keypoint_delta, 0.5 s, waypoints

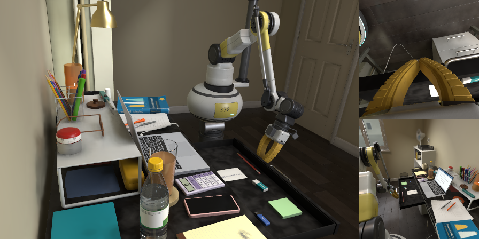R 374 591 1039, -39 91 -13, 33 0 -94, 0. Camera 590, 2 37 93, 100 -5 0

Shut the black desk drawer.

R322500438
